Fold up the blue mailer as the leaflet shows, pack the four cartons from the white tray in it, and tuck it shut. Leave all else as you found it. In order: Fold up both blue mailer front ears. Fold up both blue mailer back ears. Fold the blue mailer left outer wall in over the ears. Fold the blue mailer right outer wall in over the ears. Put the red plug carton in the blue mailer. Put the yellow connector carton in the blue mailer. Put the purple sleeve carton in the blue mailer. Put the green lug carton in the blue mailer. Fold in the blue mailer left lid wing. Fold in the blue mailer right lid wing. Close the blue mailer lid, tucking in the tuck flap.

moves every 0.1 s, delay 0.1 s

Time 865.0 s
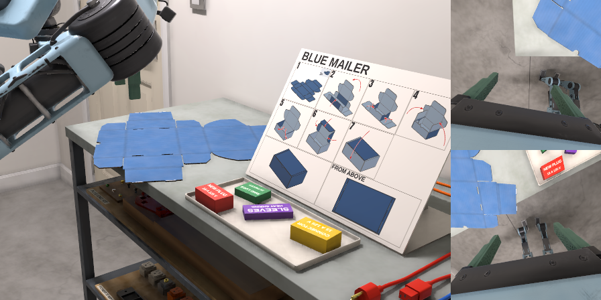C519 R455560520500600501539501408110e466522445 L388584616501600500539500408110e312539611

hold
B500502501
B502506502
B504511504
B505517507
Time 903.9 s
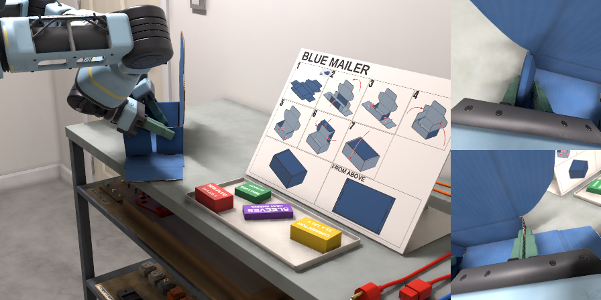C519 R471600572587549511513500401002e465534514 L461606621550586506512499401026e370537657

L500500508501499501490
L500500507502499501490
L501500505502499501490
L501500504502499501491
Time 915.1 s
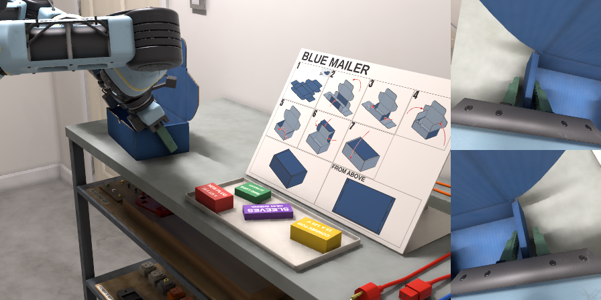C519 R468605573545586523546500411028e472530494 L444605619544587523546500411028e366538659

R474447483500501501500 L477454488e489473506
R479453479499504504511 L476456489e488475505
R493469472497510512500 L481464496497500501500
R506483465494517520518 L486473504493501501500
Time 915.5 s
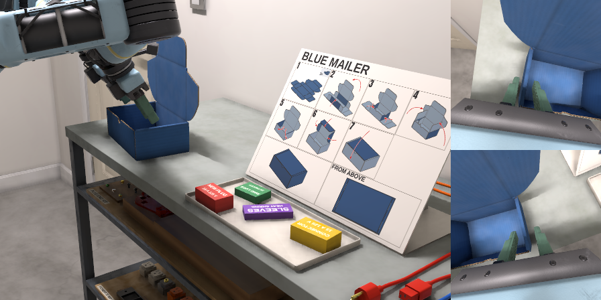C519 R460585564540590519540502408039e471518486 L434586615544587522546498411028e361527662

R517496459493522527500 L491486514488501502500
R523501456493525528505 L495494521485501502500
R526504454495529523500e498510458 L498498525483501502500
R528505454497533516500e495507460 L499499526483502502492
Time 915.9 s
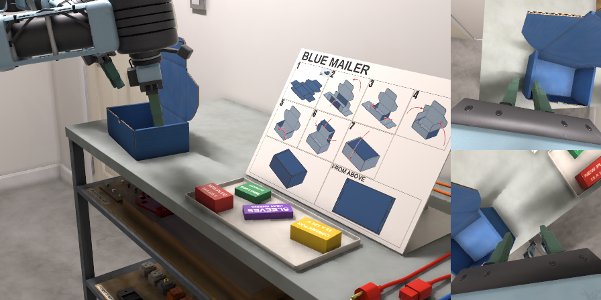C519 R469584545507600502503502400057e471521468 L432582623542591502545481413028e346528667

R530505455499537508500e492505459 L498500527483502502500
R532505456500538502500 L498499528483502501474
R532509454499538500500 L498501529483503502500
R533510453499536500500 L499500528484503501500
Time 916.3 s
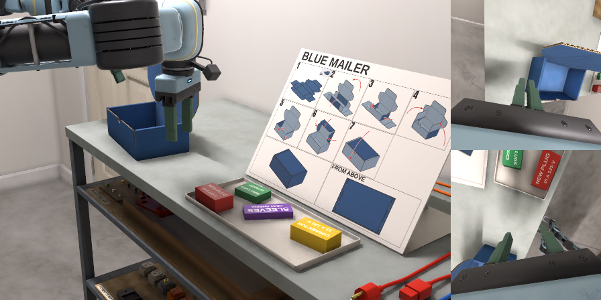C519 R483587525500600500449500414057e467524450 L431581635539589477542460419000e335532670

R534512450500534499500 L499500522488503501500
R532514450500530499500 L499501514492502501500
R523511463499521500500 L500500506
R513506479499511500500
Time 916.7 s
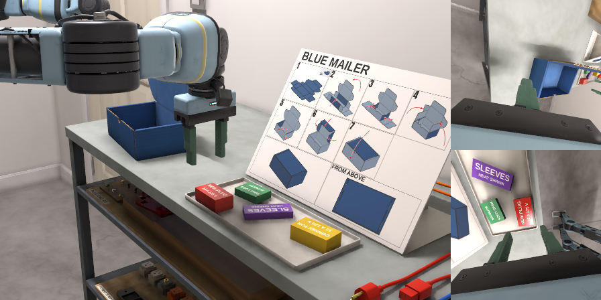C519 R495592506500600500418500443057e461529437 L430581641538585464540450423000e333535670

R506502492500504499500
R501501498500501499500
hold
hold
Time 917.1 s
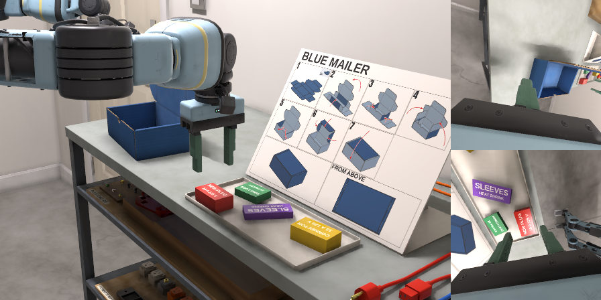C519 R497593503501600500415501447057e461529436 L430581642538585464540450423000e333535670

hold
R500500501
L499500500
R500500501
R500500501 L499500500
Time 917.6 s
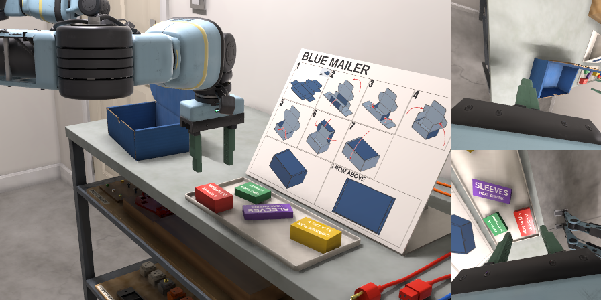C519 R497592504501600500415501447057e461529436 L430581642538585464540450423000e333535670

hold
hold
R501514499500498501500e502500503
R502528498500497501500
R502533498500498500500 L500500500
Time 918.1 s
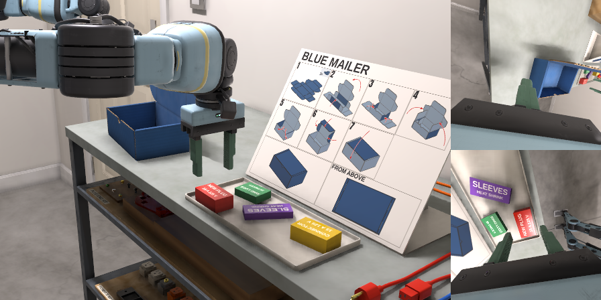C519 R497599503500600500417500445057e461530437 L430581642538585464540450423000e332535670

R501530499
R500522500
R500512500500500500476
R500505500
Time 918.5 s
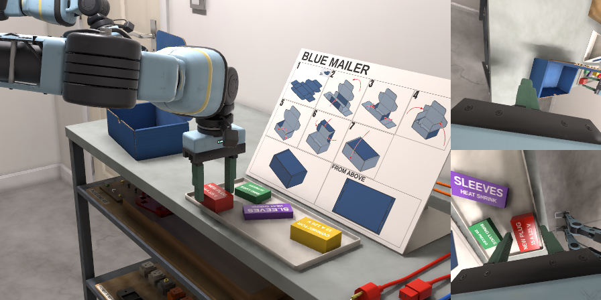C519 R498608503500600500417500444052e462533438 L430581642538585464540450423000e332535670

hold
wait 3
R500501500500500499504
R500497501
R498481505500498500500
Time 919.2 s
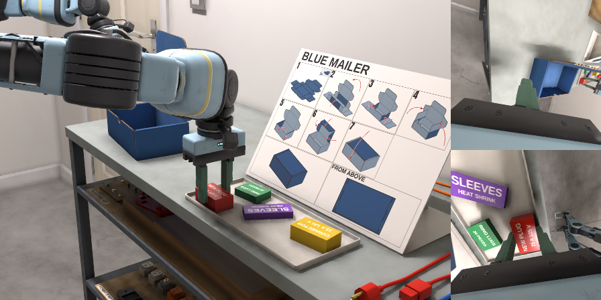C519 R498608503500600500417500444041e462533438 L430581642538585464540450423000e332535670

R494462511500495500500
R487455524500489500500
R480459536500483501500e509481520
R473470545500476501500 Le500496500
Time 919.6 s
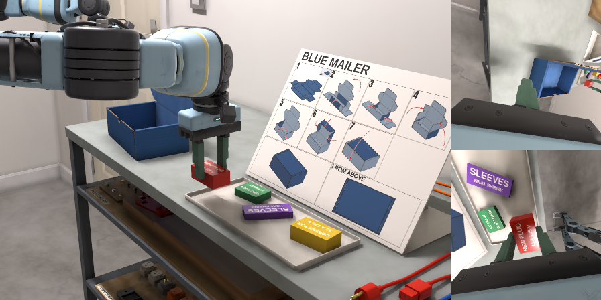C519 R493593511501600500424501435041e464527442 L430581642538585464540450423000e332535670

R468480550500470500500
R464489553500466500500
R462495555500464501500
R462498556500464501500e511493551
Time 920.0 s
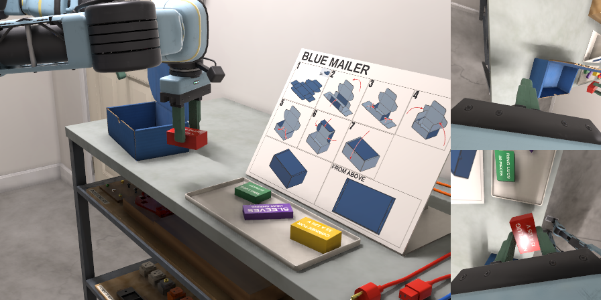C519 R479585533501600500462500408041e470523460 L430581642538586464540450423000e332534670

R464498557501465500500
R466498558501467500500
R468500559500468501500
R471500561500471500500e495500563
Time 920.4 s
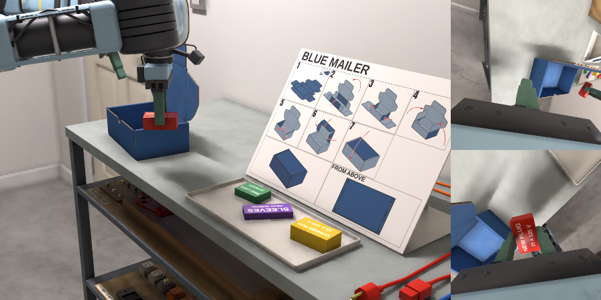C519 R463585557500600500513500401041e472522485 L430581642538586464540450423000e332534670

R474500562501475500500e490500562
R477501562501483500500e485502561
R480503561501491500500e480505560
R482508556501496500500
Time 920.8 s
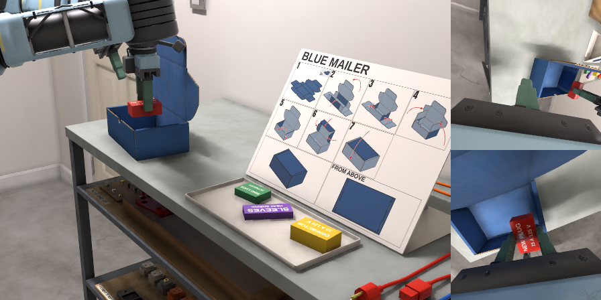C519 R452585584500600500544500410041e465522512 L430581642538586464540450423000e332534670

R484517546501498499500
R489528530
R494535516
R498541505
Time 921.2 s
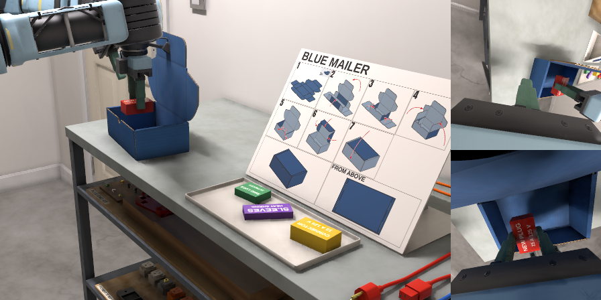C519 R446594602500600500547500412041e458530527 L430581642538585464540450423000e332534670

R500540500
R501527499
R501512500500500500516
R501504500
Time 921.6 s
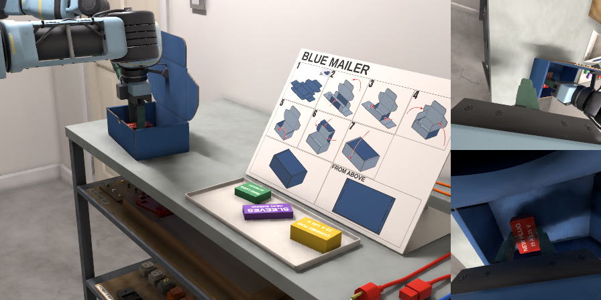C519 R445608602501600501546500411042e457536528 L430581642538585464540450423000e332534670

R500502500
R500501500
hold
hold
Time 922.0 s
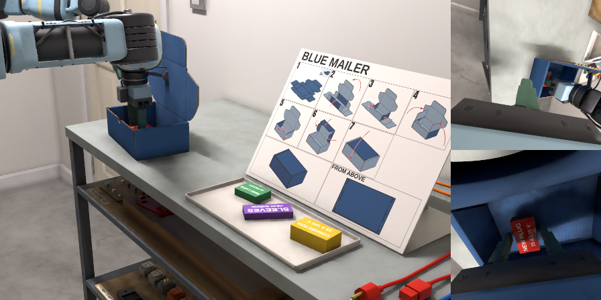C519 R446609602500600500546500411057e457537528 L430581642538585464540450423000e332534670

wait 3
R500500499
hold
R500500499
hold
hold
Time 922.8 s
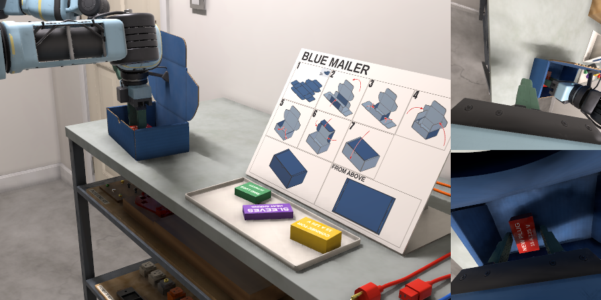C519 R445609602500600500546500411057e457537528 L430581642538585464540450423000e332534670

R501472500
R501446498500501500500
R505444488500503500500
R509460475500505501500
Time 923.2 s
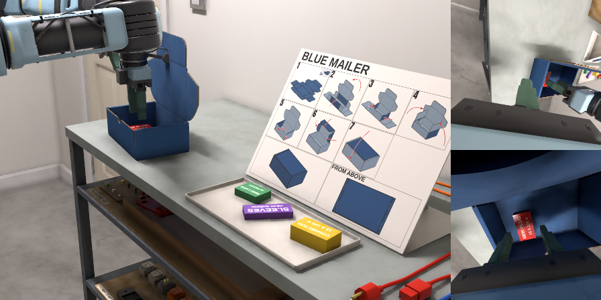C519 R446592600501600501545500411057e459528524 L430581642538585464540450423000e332534670

R517476459500508501500e520480459
R522490446499511500500
R524497439499513500500
R524499437500513500500
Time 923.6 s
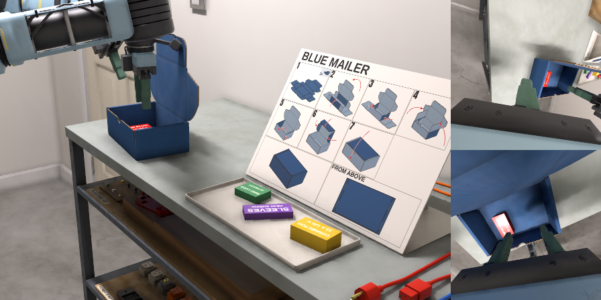C519 R455585579501600501531500405057e468522503 L430581642538585464540450423000e332534670

R524499437500513500500
R525500437499513501500e506497438
R529501440499513501500
R535501444499514500500
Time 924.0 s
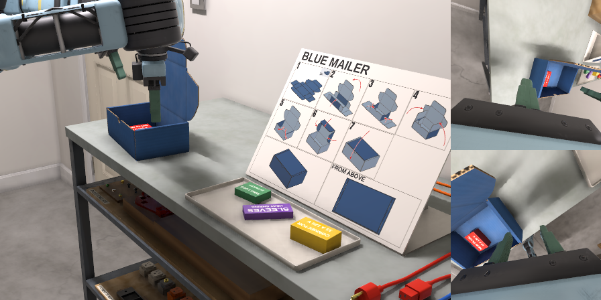C519 R466584552500600501512501401057e472521476 L430581642538585464540450423000e332534670

R542502448499516500500
R546503452499518500500
R548504455499518500500
R549503455500518500500e492504471
